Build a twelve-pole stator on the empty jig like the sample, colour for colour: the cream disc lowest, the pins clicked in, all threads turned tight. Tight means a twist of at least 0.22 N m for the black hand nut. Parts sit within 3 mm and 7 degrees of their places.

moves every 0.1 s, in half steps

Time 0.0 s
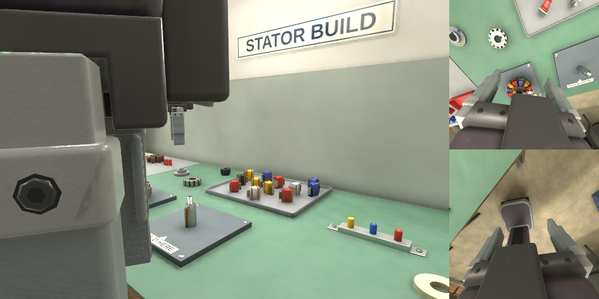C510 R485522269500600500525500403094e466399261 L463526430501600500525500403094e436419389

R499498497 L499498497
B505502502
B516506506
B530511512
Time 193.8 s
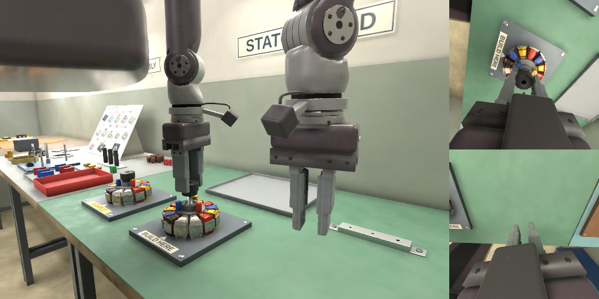C510 R523539326500600501587500451020e529413328 L477542375499600500547500588036e469416377

hold
L497498500
hold
hold
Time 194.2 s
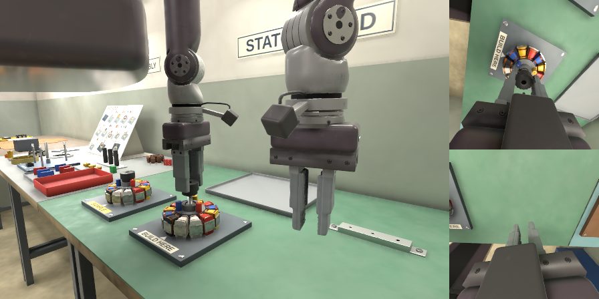C510 R523539326500600501587500451020e529413328 L477542375499600500547500588036e468415378

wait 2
L496498502
L493498505 B501498500
L491498508 B501495500
L488500509 B502492500
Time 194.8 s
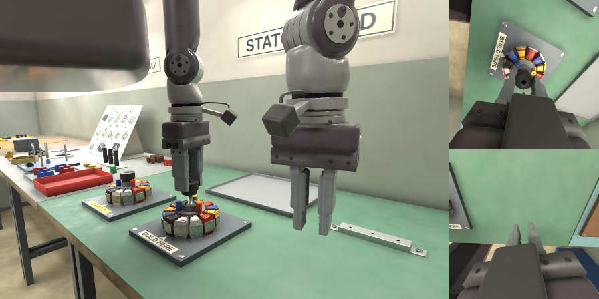C510 R523539326500600500587500451020e529413327 L477542376499600500547500588036e467415378

L484500510 B502490500
L480498515 B503489500
L478498518 B503487500
L475498519 B504486500
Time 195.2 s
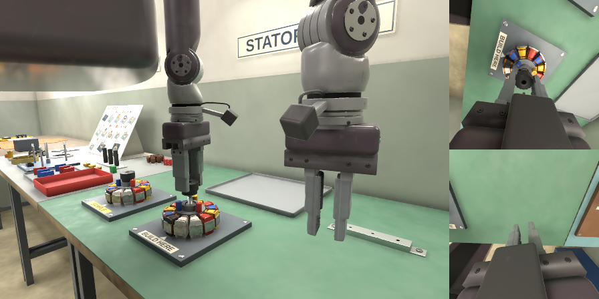C510 R527539322500600501587500451020e533413324 L477542376499600500547500588036e468415377

L475500519 B504485500
Re498500499 L477500520e500498513 B504486500
L477500520e504498514 B504486500
L475498519e502498514 B504487500
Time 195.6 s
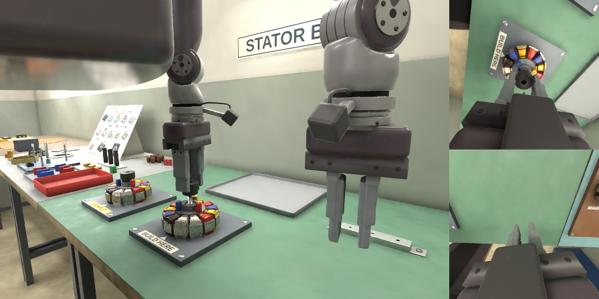C510 R532539318500600501587500451020e537413319 L477542375499600500547500588036e471415376

L476498517e499498514 B503487500
L482498514e499498512 B502489500
L485500509e498502509 B502492500
Re498500499 L488498509e501500506 B502495500
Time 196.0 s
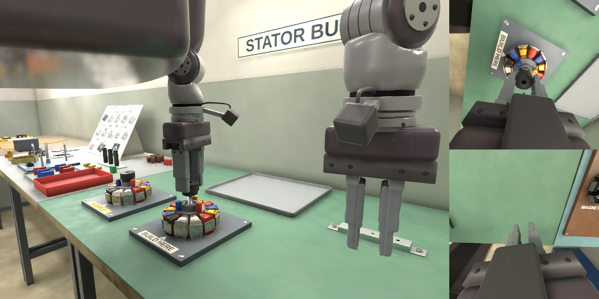C510 R535540314500600501587500451020e541413316 L477542375499600500547500588036e474415376

L492498507 B501497500
hold
hold
hold
